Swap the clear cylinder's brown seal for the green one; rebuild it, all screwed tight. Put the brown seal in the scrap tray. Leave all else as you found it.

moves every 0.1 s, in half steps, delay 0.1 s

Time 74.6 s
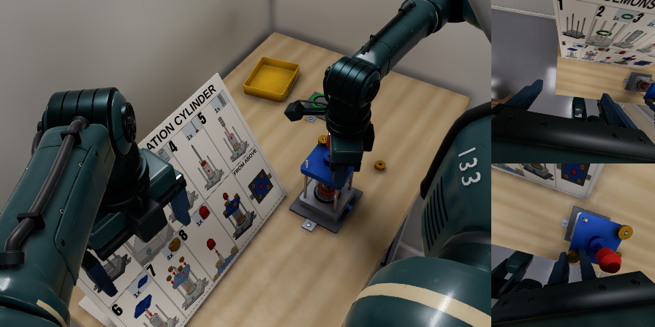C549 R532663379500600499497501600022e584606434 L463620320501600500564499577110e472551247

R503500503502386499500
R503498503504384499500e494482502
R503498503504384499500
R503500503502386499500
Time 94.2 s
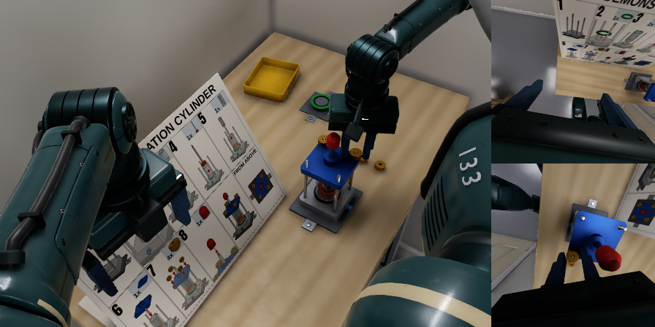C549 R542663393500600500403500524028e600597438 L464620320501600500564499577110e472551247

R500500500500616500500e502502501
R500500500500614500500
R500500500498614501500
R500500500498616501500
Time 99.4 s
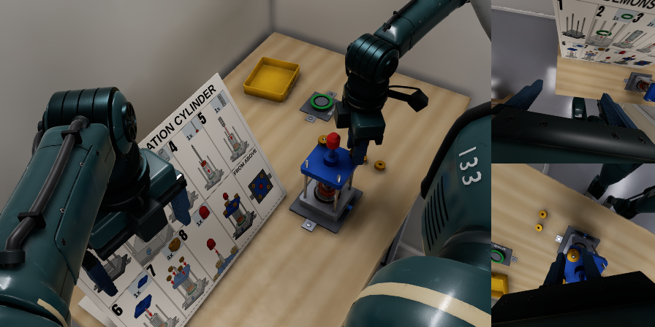C549 R541663393500600500484500401028e600594439 L463620320501600500564499577110e472551247

R500500500500616500500
R500500500500614500500e498502501
R500500500500614500500
R500500500498616501500
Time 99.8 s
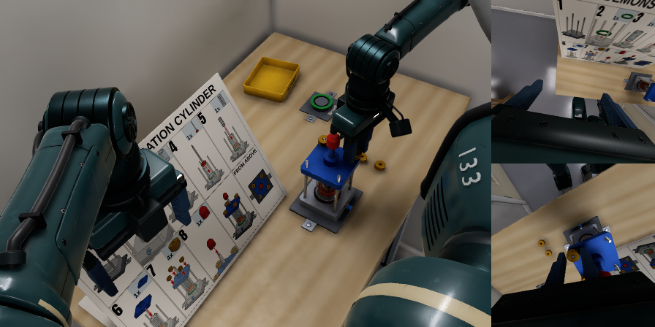C549 R542663393500600501420500441028e600595439 L464620320501600500564499577110e472551247

R500500500498616501500
R502500499500614500500
R500500500500614500500
R500500500500616500500e500502500
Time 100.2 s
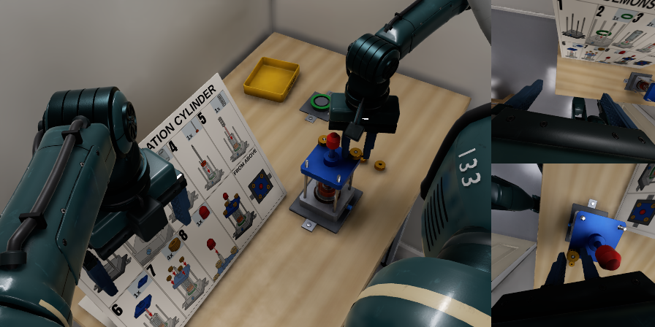C549 R542663393500600500406500535028e601598438 L464620320501600500564499577110e472551247

R500500500500616500500
R500500500498614501500
R500502500498614501500
R500500500500616500500
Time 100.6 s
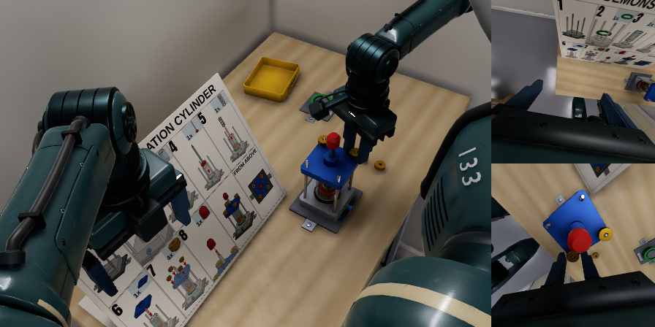C549 R542663393500600500457501590028e601599438 L464620320501600500564499577110e472551247

R500500500500614500500e502506499
R500500500500614500500
R500500500500616500500
R500500500499616502500
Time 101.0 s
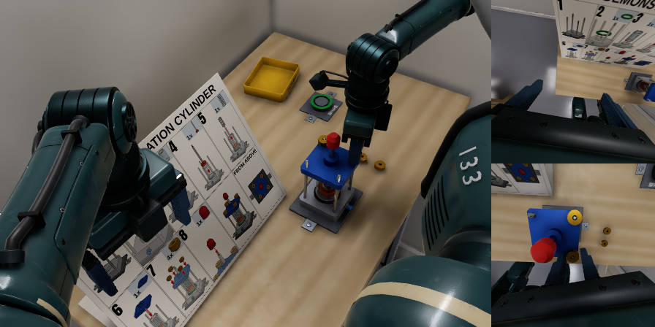C549 R542663393500600500543500591028e601601438 L464620320501600500564499577110e472551247

R500500500499614502500e504504499
R500500500500614500500
R500500500500614500500
R500500500498614501500
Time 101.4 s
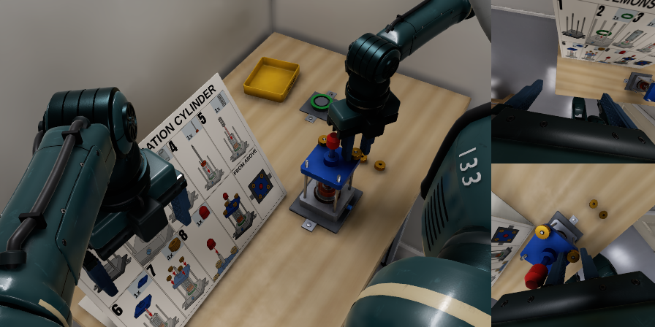C549 R541663393500600500597500525028e602603438 L464620320501600500564499577110e472551247

R500500500498616501500
R500502500500608500500e498504499
R500500500500566500500
R500500500500522500500
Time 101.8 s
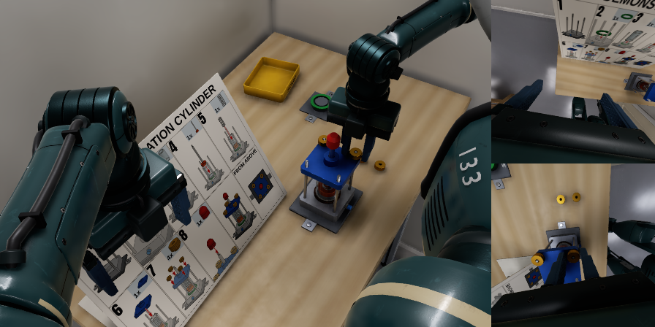C549 R542663393500600500585500447028e602606437 L464620320501600500564499577110e472551247

R500500500
hold
R500500500500492500472
R500500500500452500500
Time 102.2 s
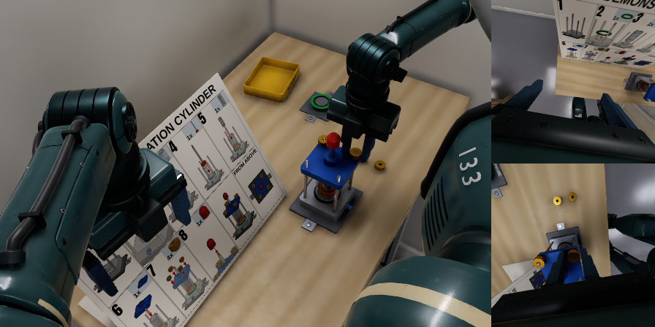C549 R542663393500600500584500446023e602605437 L464620320501600500564499577110e472551247

R500500500500408500500
R500500500500388500500
R500500500500384500500
R500500500500384500500e499486502
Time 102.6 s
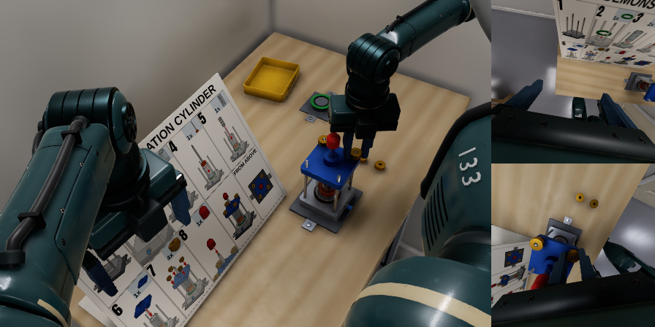C549 R542663393500600499598500521021e602604438 L464620320501600500564499577110e472551247

R500500500500386500500
R500500500502386499500
R500500500502384499500
R500500500500384500500e499486502
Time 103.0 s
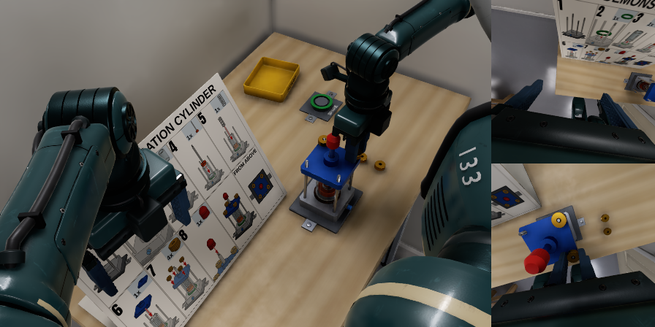C549 R541663393500600500556500583021e602603438 L464620320501600500564499577110e472551247

R501500502500384500500
R501500502502386499500
R501500502502386499500
R501500502502384499500e499488502
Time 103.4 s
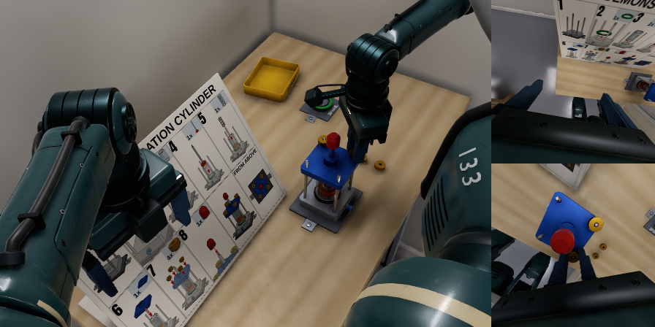C549 R541663393500600499461501592021e601600438 L464620320501600500564499577110e472551247

R501500502502384499500
R501500502502386499500
R501500502502386499500e499486502
R501500502502384499500
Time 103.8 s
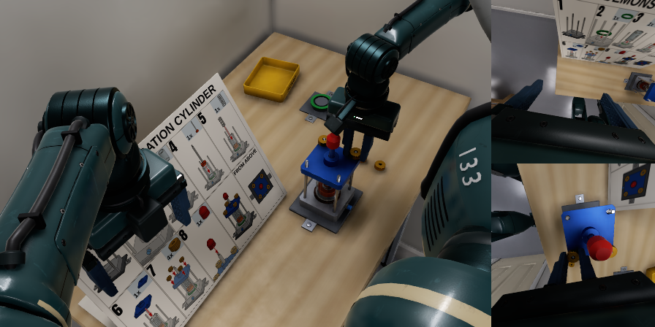C549 R542663393501600500408501539021e601598438 L464620320501600500564499577110e472551247

R501500502502384499500
R501500502502386501500
R499500502502386499500e496488501
R499500502502384499500
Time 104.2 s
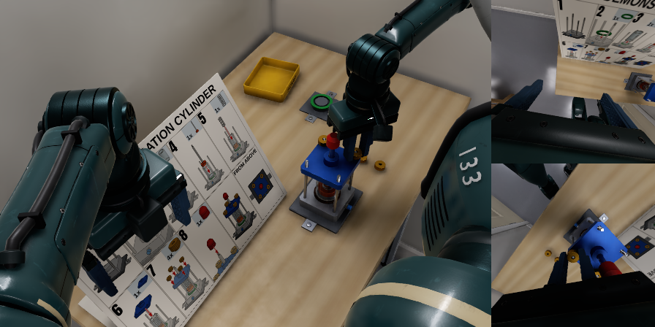C549 R542663393500600500417501444021e600596438 L464620320501600500564499577110e472551247

R499500502500384500500
R499500502500386500500
R499500502502386501500e498484501
R499500502502384501500
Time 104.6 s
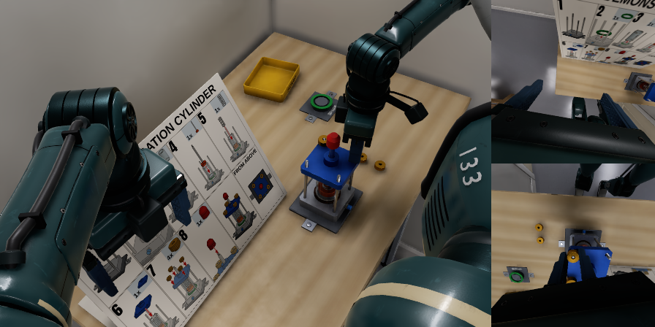C549 R542663393500600500479500402021e600595439 L464620320501600500564499577110e472551247

R498500501502392499500
R498500501502434499500
hold
hold
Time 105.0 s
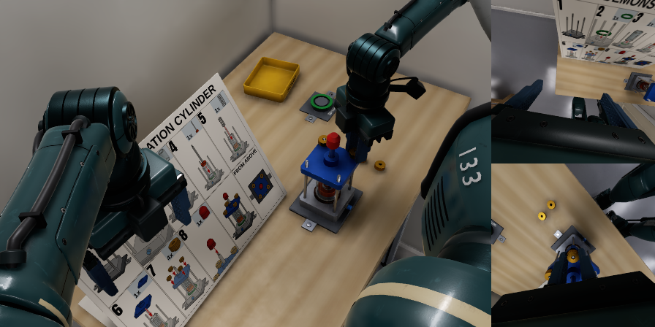C549 R542663393500600500540500408021e600593439 L464620320501600500564499577110e472551247

hold
R498500501501548502515
R498500501501598502507
R498500501500614500500
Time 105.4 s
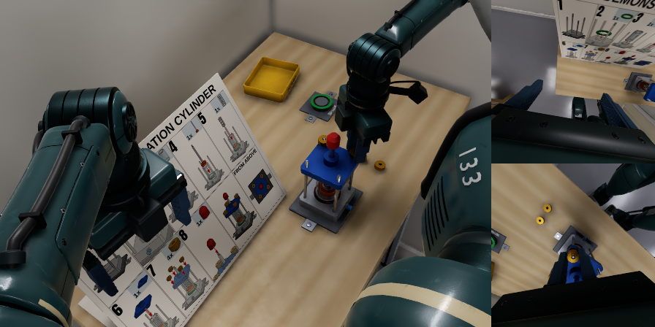C549 R542663393499600500516500401027e600593439 L464620320501600500564499577110e472551247

R500500500500614500500e500506500
R502500499500616500500
R502500499500616500500
R500500500500614500500e500506500
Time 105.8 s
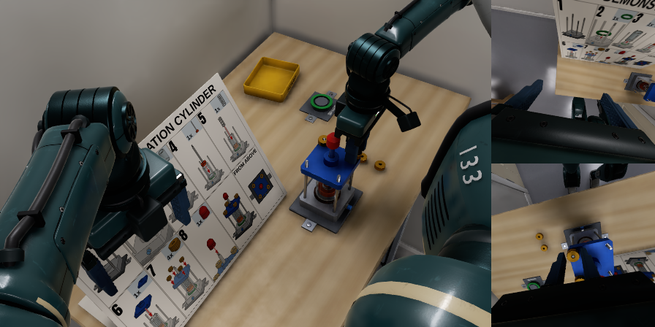C549 R542663393500600500434500425028e600595439 L464620320501600500564499577110e472550247

R500500500500614500500
R500500500500616500500
R500500500500616500500e502508501
R500500500498614501500
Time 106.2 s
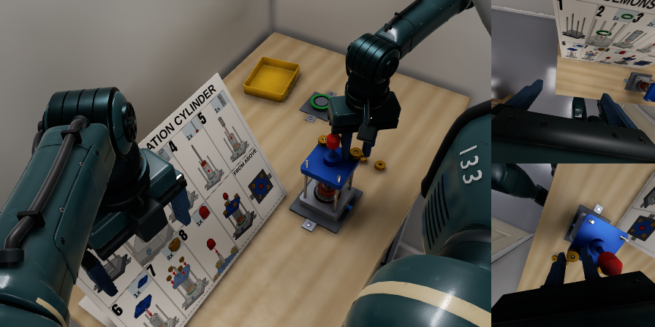C549 R542663393500600500400500503028e600597438 L464620320501600500564499577110e472550247

R500500500498614501500
R500500500500616500500e502502501
R500502500500616500500
R500500500500614500500
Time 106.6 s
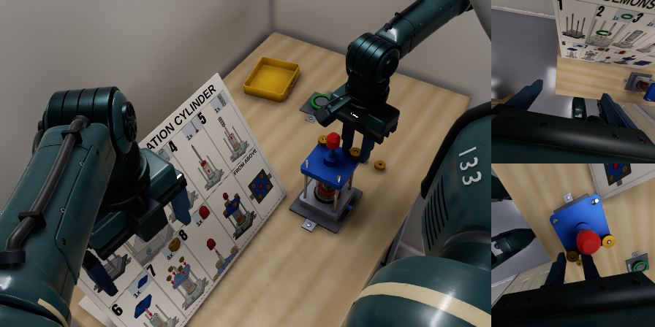C549 R541663393500600500448500585028e601599438 L464620320501600500564499577110e472551247

R502500499498614501500
R500500500498616501500
R500500500500616500500e500504500
R498500501500614500500
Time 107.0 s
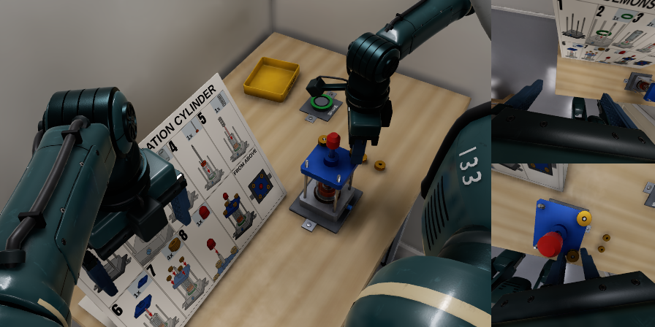C549 R542663393500600499522501598028e602601438 L464620320501600500564499577110e472551247

R500500500500614500500
R500500500500614500500
R500500500499614502500
R500500500498616501500e504506499
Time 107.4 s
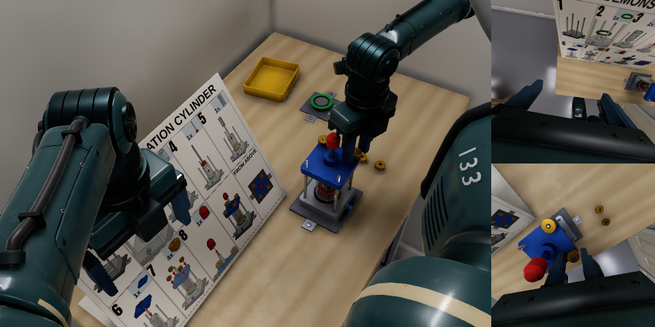C549 R541663393500600500589500546028e602603438 L464620320501600500564499577110e472551247

R500500500500616500500
R500500500500614500500
R500502500498606501500
R500500500500566500500
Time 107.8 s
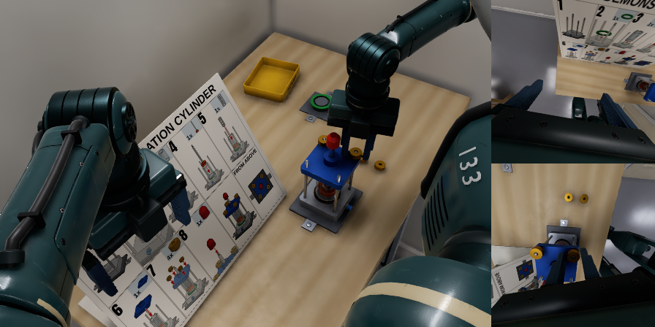C549 R541663393500600500588500453028e603606437 L464620320501600500564499577110e472551247

R500500500500522500500
hold
R500500500500500500500
hold
R500500500500492500472
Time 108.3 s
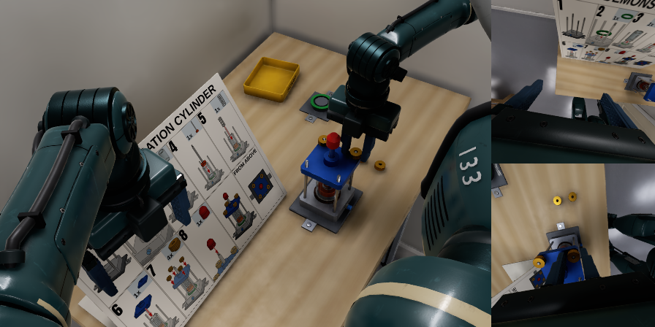C549 R542663393500600500583500444028e603606437 L464620320501600500564499577110e472551247

R500500500500450500500e499488502
R500500500500408500500
R500500500502390499500
R500500500502386501500
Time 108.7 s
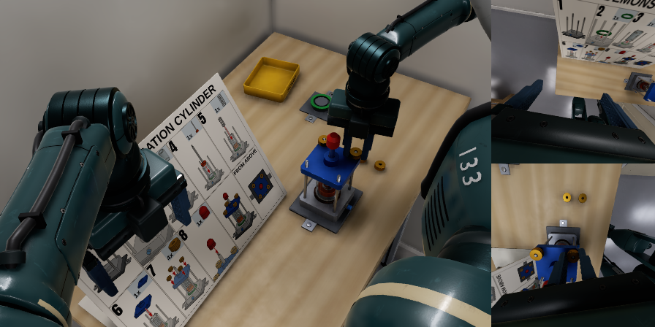C549 R542663393500600499599500488022e602604438 L464620320501600500564499577110e472551247

R500500500500384500500e499486502
R500500500500384500500
R500500500500384500500
R500500500502384499500
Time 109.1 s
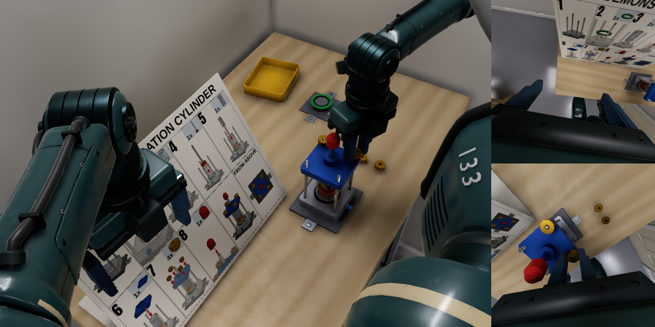C549 R542663393500600500580500560022e602602438 L464620320501600500564499577110e472551247

R500500500502386499500e497484503
R500500500502386499500
R501500502502384499500
R501500502502384499500
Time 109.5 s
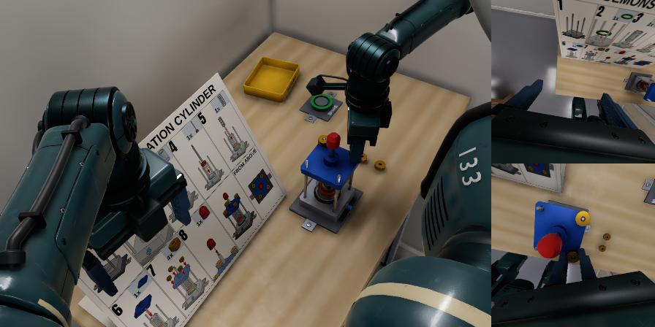C549 R541663393500600499504501600022e601600438 L464620320501600500564499577110e472551247

R501500502502386499500
R501500502502386499500e496488501
R501500502502384499500
R501500502502384499500
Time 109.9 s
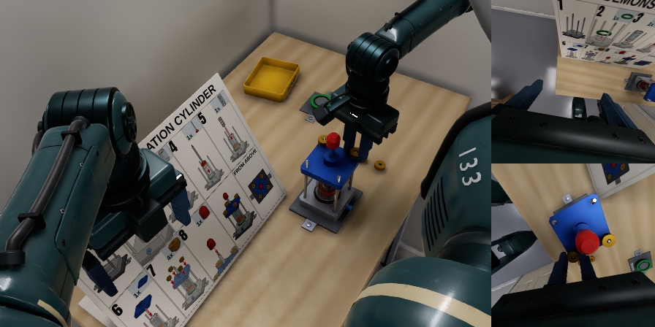C549 R542663393500600499426501567022e601598438 L464620320501600500564499577110e472551247

R501500502502386501500
R501500502502386501500e498488501
R501500502502384501500
R499500502502384501500
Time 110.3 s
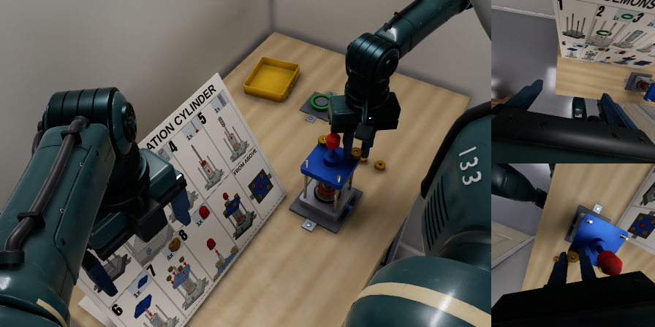C549 R542663393501600499401501485022e600597438 L464620320501600500564499577110e472550247

R499500502502386501500
R499500502502386499500e496488501
R499500502502386499500
R499500502502384501500
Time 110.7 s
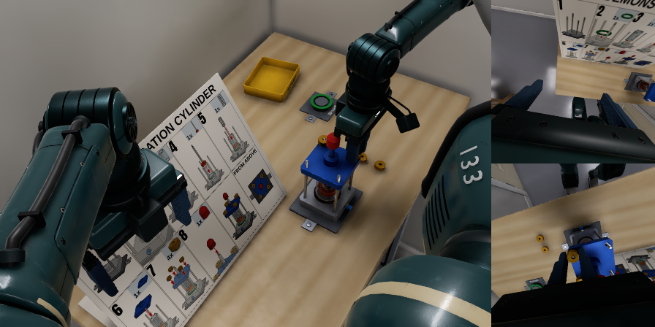C549 R542663393500600500449500414022e600595438 L464620320501600500564499577110e472551247

R499500502502384499500e496486501
R498500501502394499500
R498500501502434501500
R498500501501476502500
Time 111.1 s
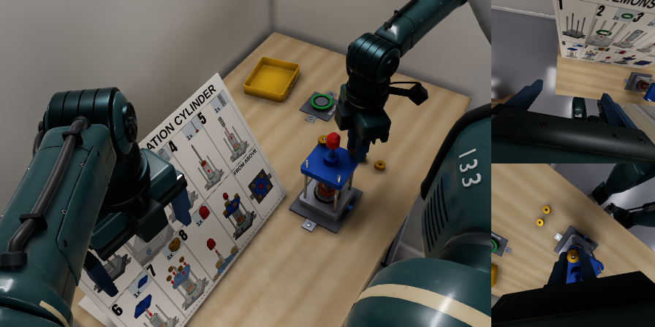C549 R542663393500600500536500407022e600592439 L464620320501600500564499577110e472551247

hold
hold
R498500501501550502515
R498500501501598502506
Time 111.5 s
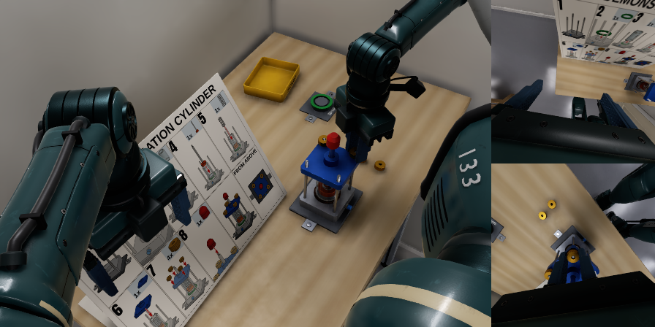C549 R542663393500600500536500407022e600593439 L464620320501600500564499577110e472551247

R498500501500614500500
R498500501500616500500e498500501
R499500502501616502500
R502500499501616502500
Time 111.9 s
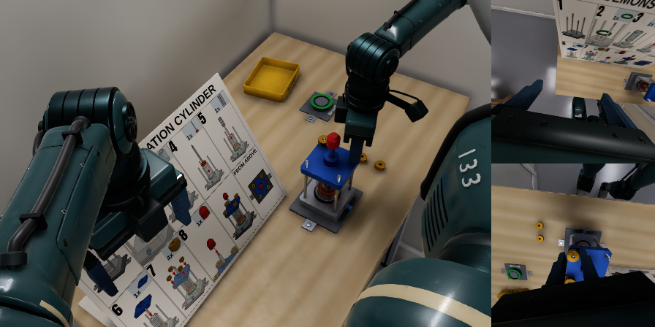C549 R541663393500600500463500407028e600594439 L464620320501600500564499577110e472551247

R502500499500616500500
R500500500500616500500
R500500500500614500500
R500500500498614501500e504508499
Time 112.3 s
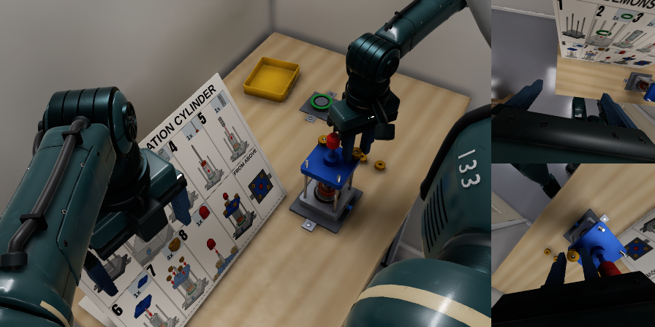C549 R542663393500600501404500471028e600596439 L464620320501600500564499577110e472551247

R500500500498616501500
R500502500500616500500
R500502500500614500500e500506500
R500500500500614500500
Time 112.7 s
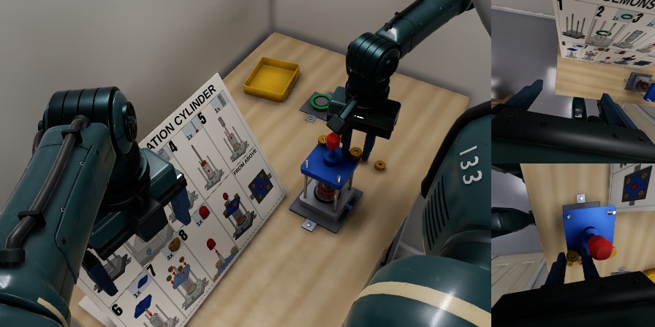C549 R542663393500600500416500555028e601598438 L464620320501600500564499577110e472550247

R502498499498614501500
R501500498498616501500
R500500500500616500500e502508499
R498500501500614500500
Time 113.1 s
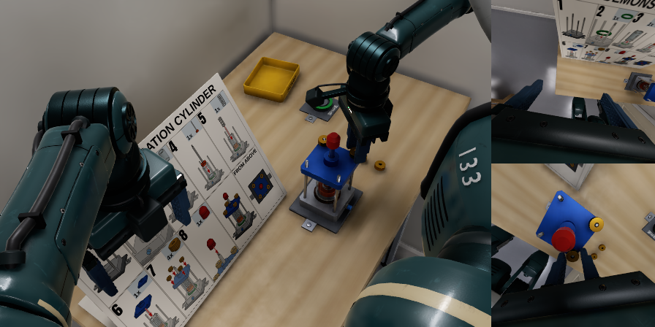C549 R542663393500600499489501599028e601600438 L464620320501600500564499577110e472551247

R498500501500614500500
R500502500500614500500e500504500
R500500500501614502500
R500498500499616502500
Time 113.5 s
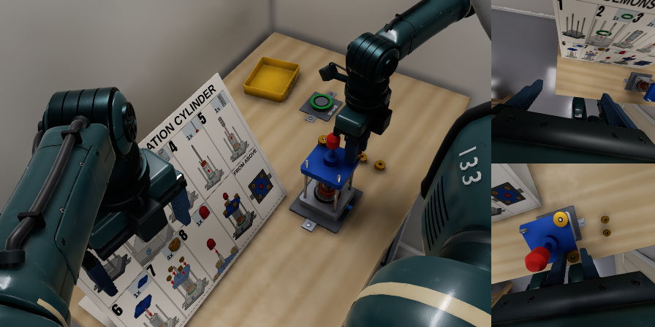C549 R542663393500600500569500572028e601602438 L464620320501600500564499577110e472551247

R500500500498616501500
R500500500500614500500
R500500500500614500500e502508499
R500500500498608501500
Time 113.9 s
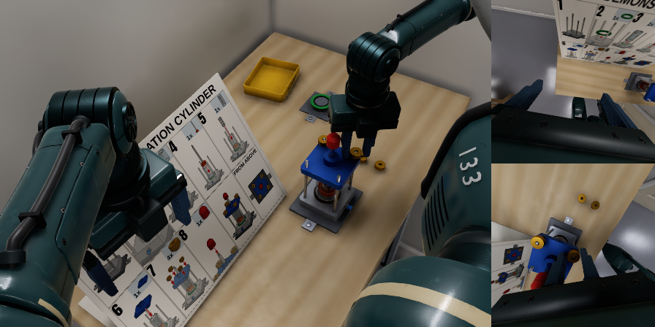C549 R541663393500600500600500492028e602605438 L464620320501600500564499577110e472551247

R500500500500566500500
R500500500500522500500
hold
hold
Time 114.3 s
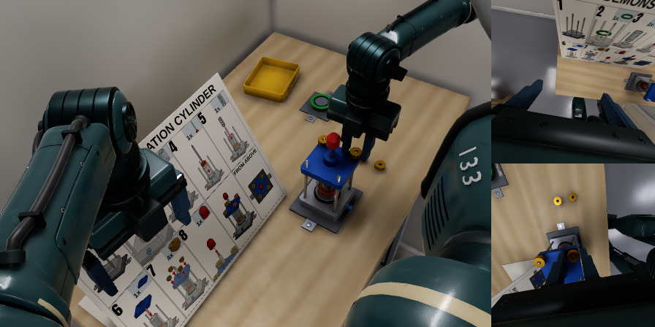C549 R541663393500600500583500444028e602606437 L464620320501600500564499577110e472551247

R500500500500450500472
R500500500500402500500e499486502
R500500500502386499500
R500500500502386499500
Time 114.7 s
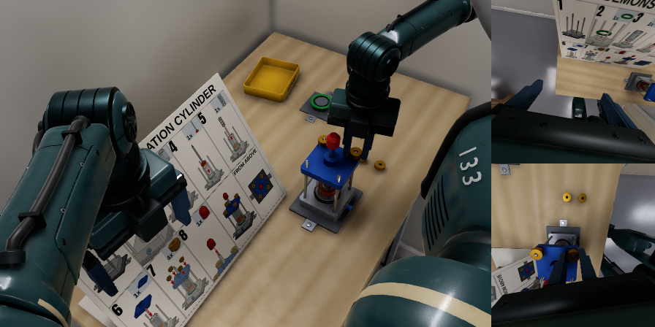C549 R542663393500600499597500477022e602605438 L464620320501600500564499577110e472551247

R500500500500386500500
R500498500500384500500e499486502
R500496500500384500500
R500496500500386500500
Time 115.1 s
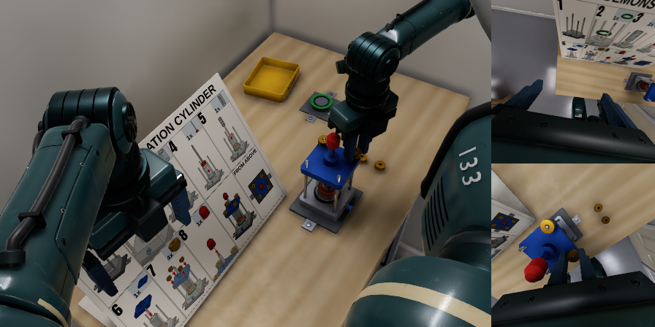C549 R542663393500600499572500569022e602602438 L464620320501600500564499577110e472551247

R500494500502386499500e499488502
R500492500502384499500
R501492502500384500500
R501492502502384499500e499484502
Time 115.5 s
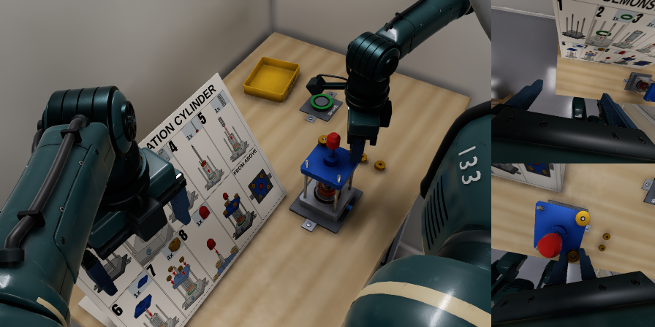C549 R542662393500600499504501600022e601600438 L463620320501600500564499577110e472550247

R501492502502386499500e494480502
R501492502502386499500
R501492502502384499500
R501492502502384499500
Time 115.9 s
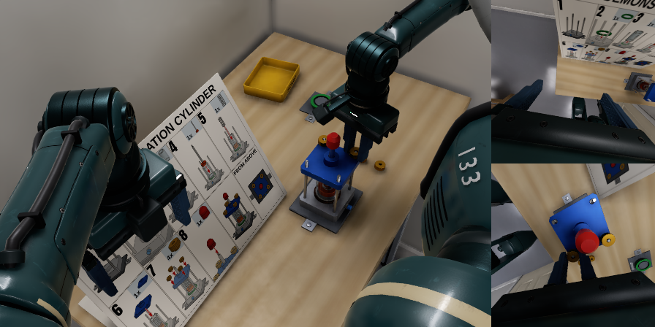C549 R542662393501600499426501567022e601598438 L463620320501600500564499577110e472551247

R501492502502386501500
R501492502502386501500e498482501
R501492502502384499500
R501492502502384499500
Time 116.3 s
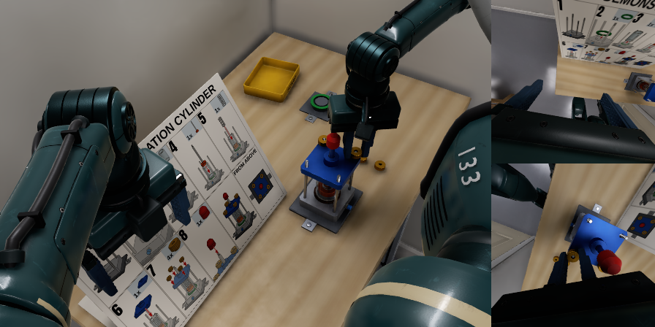C549 R542662393500600500401500485022e600596438 L463620320501600500564499577110e472551247

R501492502502386501500
R500498500502386499500
R500502500500386500500e500490500
R500500500500384500500
